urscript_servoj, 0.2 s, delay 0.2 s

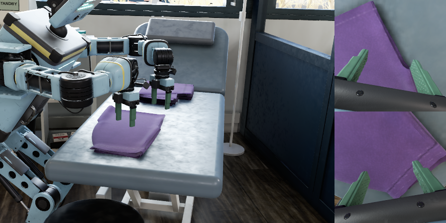R joints 125 33 -87 114 91 -93 30, 460 -113 809, 0 0 -100, 77 -64 0, 77. L joints 127 31 -89 93 91 -92 -67, 555 138 807, -1 1 -100, 77 -63 -1, 77. Torso joints 266. Base. Camera 828 -1588 1358, -13 94 -32, 99 15 4
servoj([2.1870, 0.5843, -1.5185, 1.9946, 1.5850, -1.6192, 0.5295]) # right
rq_move(76) # right
servoj([2.2120, 0.5353, -1.5592, 1.6294, 1.5928, -1.6009, -1.1636]) # left
rq_move(77) # left
set_torso([0.266])
set_base([0.000, 0.000, 0.0000])

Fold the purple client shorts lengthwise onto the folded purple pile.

servoj([2.1707, 0.4457, -1.5267, 2.0484, 1.5682, -1.6162, 1.0141]) # right
servoj([2.2062, 0.4614, -1.5742, 1.6098, 1.5869, -1.5840, -1.4047]) # left
